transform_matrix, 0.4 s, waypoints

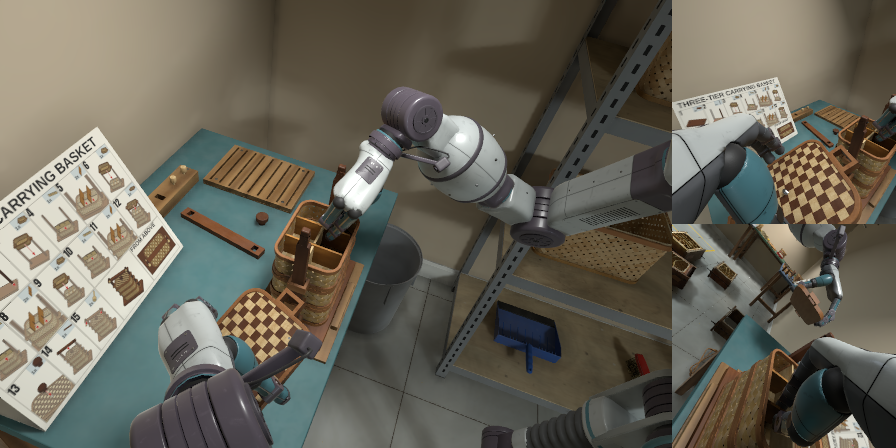R 579 -149 189, 31 6 -95, 22 97 13, 0, tips 21 41 153, 25 62 154, 9 56 79. L 621 175 253, -18 -46 -87, -91 42 -3, 119, tips 23 21 149, 30 -123 154, 7 -117 155. Base. Camera 487 456 795, 10 -71 -69, -95 -28 15
right matrix: -0.925 0.216 0.313 0.579 0.245 0.968 0.056 -0.149 -0.291 0.129 -0.948 0.189; gripper: 0.000; thumb: 0.021 0.041 0.153; index: 0.025 0.062 0.154; middle: 0.009 0.056 0.079
left matrix: -0.381 -0.906 -0.185 0.621 -0.780 0.422 -0.463 0.175 0.497 -0.032 -0.867 0.253; gripper: 0.119; thumb: 0.023 0.021 0.149; index: 0.030 -0.123 0.154; middle: 0.007 -0.117 0.155
base: 0.000 0.000 0.000

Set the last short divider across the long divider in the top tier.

right gripper: 0.011; thumb: 0.022 0.035 0.153; index: 0.023 0.080 0.157; middle: 0.009 0.054 0.088
left matrix: -0.380 -0.906 -0.185 0.621 -0.780 0.422 -0.462 0.174 0.497 -0.032 -0.867 0.254; gripper: 0.106; thumb: 0.021 0.017 0.150; middle: 0.007 -0.107 0.155
